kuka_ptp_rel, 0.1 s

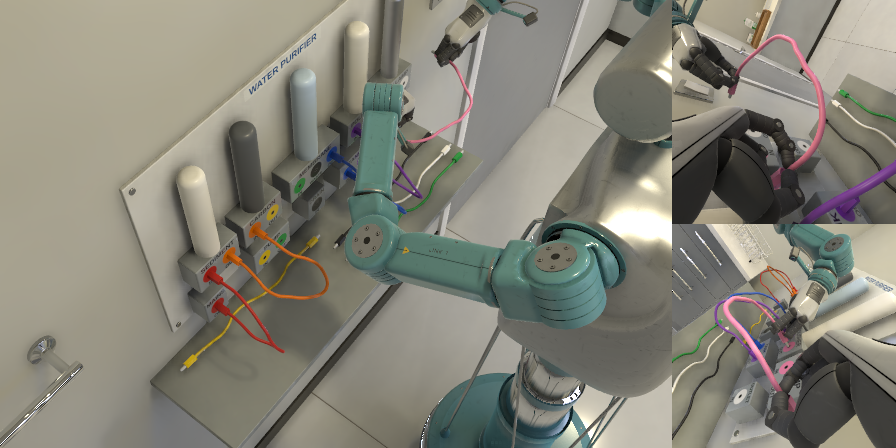R joints 76 62 -79 91 122 -51 -74, 499 -251 1178, 28 16 -95, 11 97 20, 0, tips 19 37 107, 19 53 109, 7 45 63. L joints 63 10 -63 81 61 -62 -38, 515 -61 1135, 37 0 -93, 0 100 0, 0, tips 19 -35 107, 24 -49 108, 7 -45 63. Torso joints 503. Base. Camera -47 845 2273, 35 -47 -81, -80 -61 0

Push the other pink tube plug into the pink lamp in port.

R: GRIP(0.4)
L: PTP_REL {A1 0.08, A2 0.07, A3 0.11, A4 -0.39, A5 0.31, A6 0.08, A7 -0.49}
L: GRIP(0.1)
